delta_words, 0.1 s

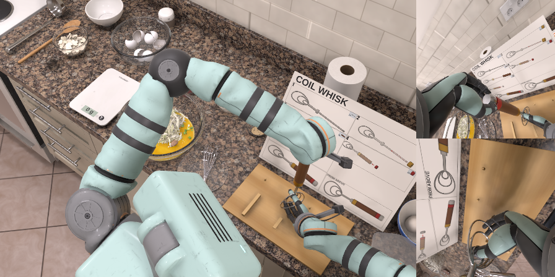R 200 1114 586, -31 11 94, 4 99 -11, 42, tips 15 14 105, 19 72 106, 4 64 107. L 209 862 573, 0 100 0, -24 0 -97, 19, tips 13 -24 104, 18 -56 105, 3 -55 105. Base. Camera 1197, -2 81 58, 100 2 0

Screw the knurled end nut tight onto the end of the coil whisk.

R left 1 away 1 tipaway 0 close 15t500517498i499489500m500491498 L left 2 away 3 cw 27 close 15t500488497i500509498m501505499 B500500500
